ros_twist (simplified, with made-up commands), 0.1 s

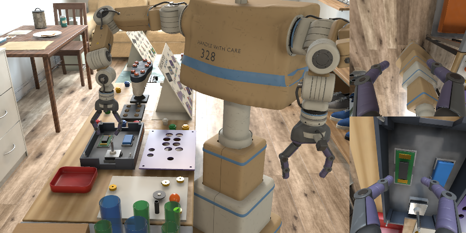R 249 -452 62, 7 -3 -100, -67 74 -7, 57, tips 0 -38 146, 0 35 147. L 261 362 213, 0 0 -100, 67 -75 0, 78, tips 0 48 146, 0 -47 147. Base. Camera 1068 628 749, -68 -60 -43, -65 76 -2

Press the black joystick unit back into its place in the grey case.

right_twist: {linear: {x: -0.014, y: 0.148, z: 0.035}, angular: {x: 0.06, y: 0.05, z: 0.66}}
right_gripper: {position: 0.123}
right_thumb: {thumb_x: 0.000, thumb_y: -0.111, thumb_z: 0.002}
right_index: {index_x: 0.000, index_y: 0.125, index_z: 0.004}
left_twist: {linear: {x: 0.000, y: 0.000, z: 0.000}, angular: {x: 0.00, y: 0.00, z: 0.00}}
left_gripper: {position: 0.078}
left_thumb: {thumb_x: 0.000, thumb_y: 0.000, thumb_z: 0.000}
left_index: {index_x: 0.000, index_y: 0.000, index_z: 0.000}
cmd_vel: {linear: {x: 0.000, y: 0.000}, angular: {z: 0.00}}
